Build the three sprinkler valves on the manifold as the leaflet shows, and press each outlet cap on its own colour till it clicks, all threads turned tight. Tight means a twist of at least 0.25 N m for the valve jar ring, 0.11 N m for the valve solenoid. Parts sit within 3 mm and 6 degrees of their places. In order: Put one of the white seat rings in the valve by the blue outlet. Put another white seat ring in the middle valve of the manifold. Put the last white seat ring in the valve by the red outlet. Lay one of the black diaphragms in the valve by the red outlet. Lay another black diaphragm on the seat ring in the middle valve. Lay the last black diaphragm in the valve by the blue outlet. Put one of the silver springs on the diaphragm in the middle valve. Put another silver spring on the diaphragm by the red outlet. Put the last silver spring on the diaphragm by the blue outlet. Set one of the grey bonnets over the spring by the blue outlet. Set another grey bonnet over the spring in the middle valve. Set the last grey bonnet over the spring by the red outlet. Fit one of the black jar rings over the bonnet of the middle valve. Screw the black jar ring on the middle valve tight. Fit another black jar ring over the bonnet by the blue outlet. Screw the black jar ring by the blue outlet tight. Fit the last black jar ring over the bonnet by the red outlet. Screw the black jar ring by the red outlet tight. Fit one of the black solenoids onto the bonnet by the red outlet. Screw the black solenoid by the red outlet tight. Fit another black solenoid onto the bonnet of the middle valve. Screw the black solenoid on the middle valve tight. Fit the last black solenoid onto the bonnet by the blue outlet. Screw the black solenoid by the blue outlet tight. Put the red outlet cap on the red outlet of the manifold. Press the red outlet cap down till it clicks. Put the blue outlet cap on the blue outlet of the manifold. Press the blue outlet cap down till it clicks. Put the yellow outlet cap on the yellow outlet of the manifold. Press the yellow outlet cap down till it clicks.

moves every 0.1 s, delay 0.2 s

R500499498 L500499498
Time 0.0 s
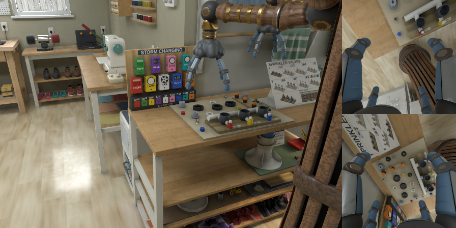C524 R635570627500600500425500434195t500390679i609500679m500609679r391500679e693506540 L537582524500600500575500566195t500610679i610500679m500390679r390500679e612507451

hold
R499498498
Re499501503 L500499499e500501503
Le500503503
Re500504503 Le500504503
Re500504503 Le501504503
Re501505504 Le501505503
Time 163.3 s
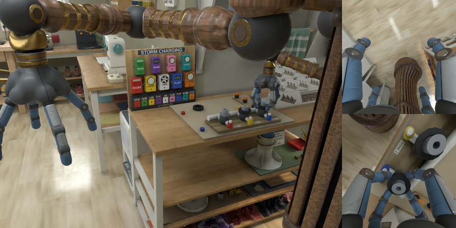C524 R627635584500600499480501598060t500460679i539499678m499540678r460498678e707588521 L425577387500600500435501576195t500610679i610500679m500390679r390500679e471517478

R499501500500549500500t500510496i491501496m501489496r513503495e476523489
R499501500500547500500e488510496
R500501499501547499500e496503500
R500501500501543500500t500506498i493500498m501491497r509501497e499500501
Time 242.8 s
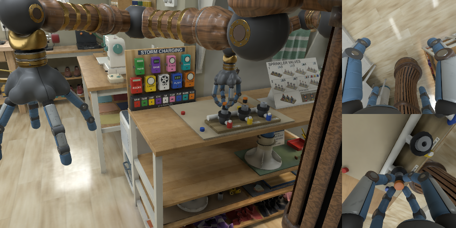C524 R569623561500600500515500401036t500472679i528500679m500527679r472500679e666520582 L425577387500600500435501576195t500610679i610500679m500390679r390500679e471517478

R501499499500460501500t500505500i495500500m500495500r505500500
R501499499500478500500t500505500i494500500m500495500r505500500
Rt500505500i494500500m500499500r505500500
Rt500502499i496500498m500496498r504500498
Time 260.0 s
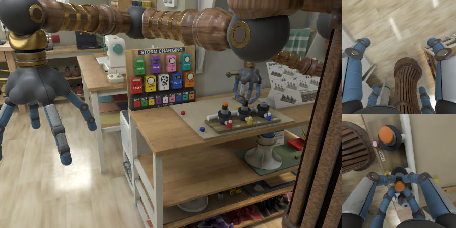C524 R598623572500600500552500585032t500475678i526501678m499526678r475501679e696578546 L425577387500600499435501576195t500610679i610500679m500390679r390500679e471518478

R500498499500450500500i501499501m501500501
R501498499499450500500t500499501
R501499499499450500500e504472513
R500499499500451501500t500499500
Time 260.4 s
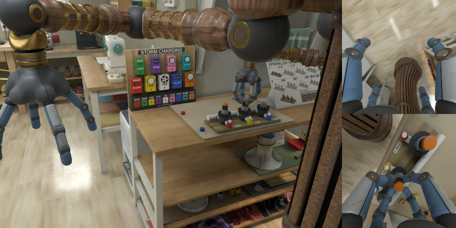C524 R598623572501600500478500598035t500474678i527501678m499528678r473501679e699564553 L425577387500600500435501576195t500610679i610500679m500390679r390500679e471518478

R500499499500452501500
R500499499500452500500e499473512
R500499499500452500500
R501499499500452500500
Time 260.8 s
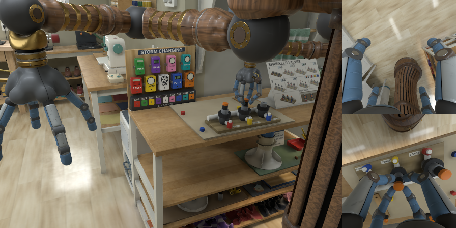C524 R598623572500600500417500555035t500473679i528500679m500528679r473501679e701553558 L425577387500600499435501576195t500610679i610500679m500390679r390500679e471518478

R501498499500452500500
R500498499500452500500
R500499499500452500500
R500499499500452500500e495477509
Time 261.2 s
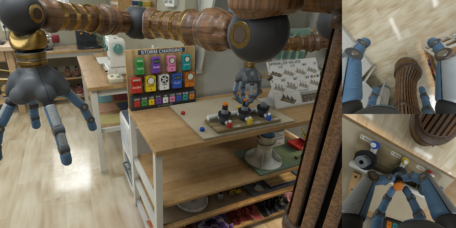C524 R598623572500600500400500493036t500472678i528500679m500528679r473501679e701542562 L425577387500600499435501576195t500610679i610500679m500390679r390500679e471518478

R500499499500452500500
R500499499500452500500
R501499498500452500500
R500499498500452500500
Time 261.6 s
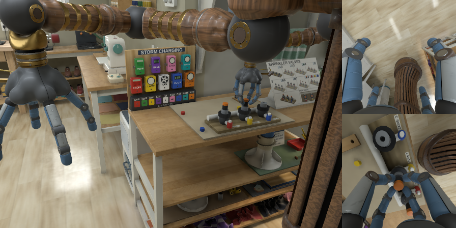C524 R598623572500600500439500421036t500472678i528500679m500528679r473501679e700532565 L425577387500600499435501576195t500610679i610500679m500390679r390500679e471518478

R500498499500452500500e495481506
R500499499500452500500t500504500i495500500m500495500r504499500
R500499499500452500500r505499500
R500499499500454500500t500504501i494500500m500494500e492482506
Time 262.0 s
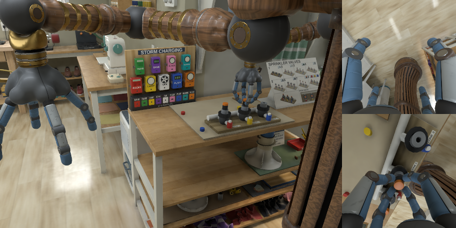C524 R598623572500600500509500400036t500472678i528500679m500528679r473501679e698523567 L425577387500600499435501576195t500610679i610500679m500390679r390500679e471518478

R501499499500471501500t500504501i499500500m500494500r505500500
R500498499500493501500t500505500m500494499r505500500
R500498499500517500500t500501499m500499499r505500500
R500499499500538500500t500503498i494500497m500495497r503500498
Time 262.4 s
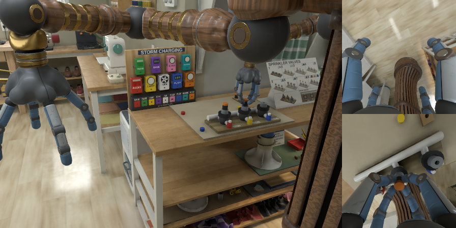C524 R598623572500600500566500425026t500477679i524500680m500522680r478500679e696516569 L425577387500600499435501576195t500610679i610500679m500390679r390500679e471518478

R500500499500547500500t500507496i488500494m499489494r508500495
R501499499500548500500t500511495i483501492m499484492r513499492
R500499498500548500500t500512495i483501492m500483492r515499492e502518497
R500499498500548500500t500512494i484501492
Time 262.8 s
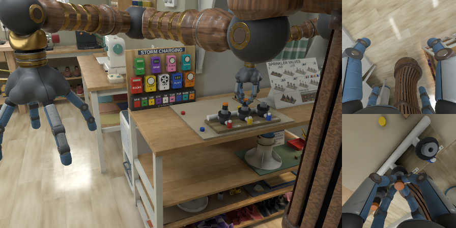C524 R598623572500600500524500403024t500478679i523500679m500521679r480500679e698522567 L425577387500600500435501576195t500610679i610500679m500390679r390500679e471518478

R500498498500548500500
R500498498500548499500
R500499498500548499500e499518498
R500499498500547500500
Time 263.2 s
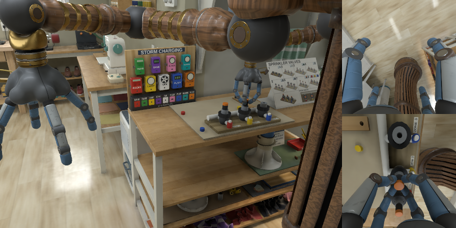C524 R598623572499600500452500412022t500478679i522500679m499520679r480500679e700531565 L425577387500600499435501576195t500610679i610500679m500390679r390500679e471518478

R500498497500547500500
R500499497500548500500
R500499497500548500500e498521495
R500498497500548500500
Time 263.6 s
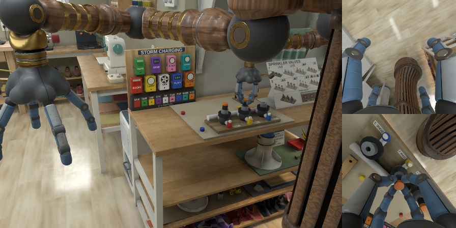C524 R598623572500600500405500467022t500478679i522500679m499520679r480500679e701540562 L425577387500600499435501576195t500610679i610500679m500390679r390500679e471518478

R500498497500548500500
R499499497500549500500m503484491
R499499497500550500500e494525493
R499498497500550500500
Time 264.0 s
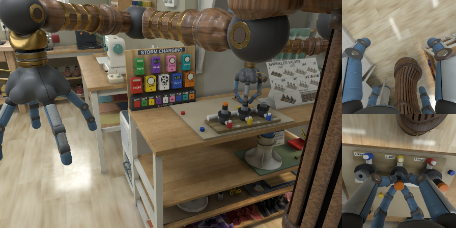C524 R598623573500600500405500532022t500479679i522500679m499520679r480500679e702550559 L425577387500600499435501576195t500610679i610500679m500390679r390500679e471518478

R499498497500549500500
R499498497500549500500e492527491
R498498497500550500500
R498498497500550500500
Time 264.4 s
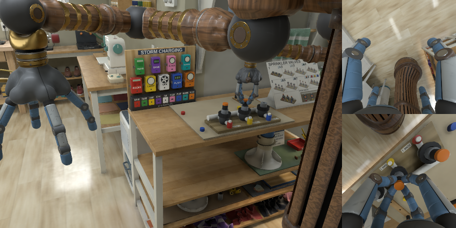C524 R598623573500600500454500589022t500479679i522500679m499520679r480500679e700562554 L425577387500600499435501576195t500610679i610500679m500390679r390500679e471518478

R498498497500550500500e489528488
R498498498500550500500
R498498498500551500500e485530486
R498498498500547500500i486500493
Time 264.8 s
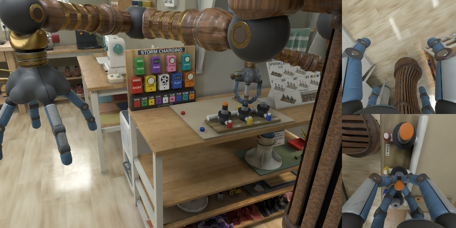C524 R598623572500600500539500592022t500479679i522501679m499521679r480500679e697574548 L425576387500600499435501576195t500610679i610500679m500390679r390500679e471518478

R499498498501528500500
hold
hold
R498498499500499500500t500510495m502484492r514498492e499496506
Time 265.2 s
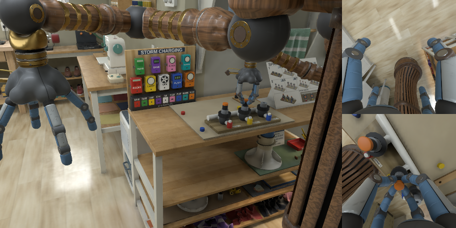C524 R598623572500600499586500551022t500479679i522501679m499521679r480500679e692586541 L425577387500600499435501576195t500610679i610500679m500390679r390500679e471518478

R498498499500500500500t500505498i493500497m501492497r507499497e501493507
Rt500499500i501500500m501500500r501500500e504488509
R499498499500489501500m500501500r499500500e509478514
R499499499500476501500t500498499i502500499m500501499r499500499
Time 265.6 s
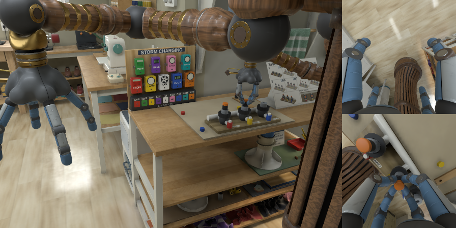C524 R598623572501600500587500550023t500479679i522501679m499521680r480500679e692585542 L425577387500600499435501576195t500610679i610500679m500390679r390500679e471518478

R499499499500471500500t500498499m501501499r498500499e506479513
R500499499500469500500t500497500i503500500m501502499r497500499
R500499499500462500500t500496501i504499501m501505499r494500500
R500499498499454500500i503499500m501505499e506473515
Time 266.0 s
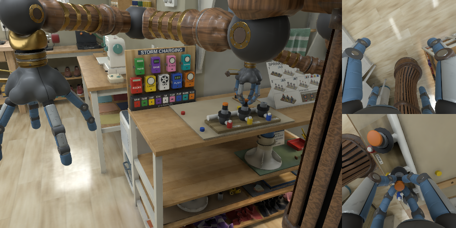C524 R598623572500600500569500572028t500477678i524501679m499524680r477500679e696576548 L425577387500600499435501576195t500610679i610500679m500390679r390500679e471518478

R500498499499450500500t500498500m500503500r497500500
R501499499500450501500r499500500e505471513
R501499499500450501500m500499500
R500499499500450500500
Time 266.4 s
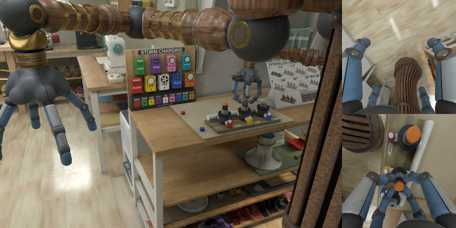C524 R598623572501600500509500600036t500473679i528500679m500528679r472500679e699564553 L425577387500600499435501576195t500610679i610500679m500390679r390500679e471518478

R500499499500450500500
R500499499499451500500e499473512
R500498499499452500500
R500499499500452500500
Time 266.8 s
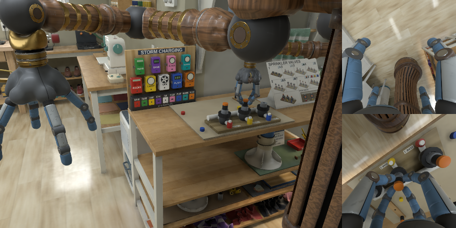C524 R598623572501600500436500577036t500473679i528500679m500528679r472500679e701553558 L425577387500600499435501576195t500610679i610500679m500390679r390500679e471518478

R501499499500452500500
R501499498500452500500e498476509
R500499498500452501500
R500498499500452501500
